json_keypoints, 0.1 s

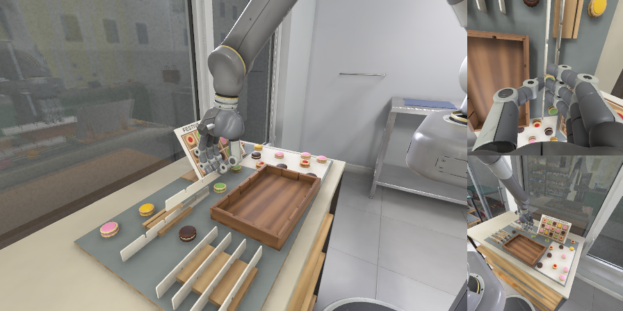R 559 293 123, 14 6 -99, 97 19 15, 0, tips 0 -12 175, 30 9 177, 0 8 177, -30 8 177. Base. Camera 123 677 414, 64 -65 -41, -72 -69 -1
{"arm": {"points": [542.2, 285.5, 241.3, 549.1, 290.9, 121.2, 568.5, 294.7, 124.1], "thumb": [0.0, -12.1, 175.1], "index": [30.3, 8.5, 177.0], "middle": [0.0, 8.5, 177.0], "ring": [-30.3, 8.4, 177.0]}, "base": [0.0, 0.0, 0.000]}

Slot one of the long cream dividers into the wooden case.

{"arm": {"points": [515.3, 238.3, 241.1, 520.8, 244.1, 121.0, 540.2, 247.6, 123.7], "thumb": [0.0, 7.4, 165.5], "index": [30.3, -0.3, 173.3], "middle": [0.0, -0.2, 173.4], "ring": [-30.3, -0.4, 173.2]}, "base": [0.1, 0.0, 0.000]}
